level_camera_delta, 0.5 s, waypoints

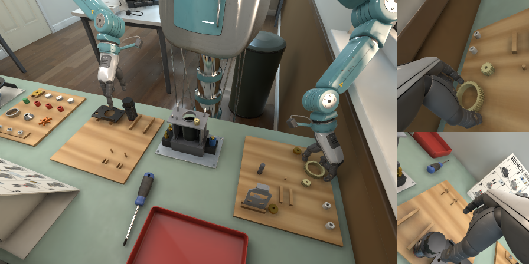R -280 423 553, 0 100 0, -19 0 -98, 57, tips 15 -2 124, 15 96 125, 6 44 74. L 380 539 335, 0 100 0, -48 0 88, 46, tips 15 -5 124, 16 -89 125, 6 -43 74. Base. Camera 567, 0 74 67, 100 -1 0

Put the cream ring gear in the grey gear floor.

R500500500t501500501i500500500m500500500 L500500500500500500487t500491500i499509500m500500500
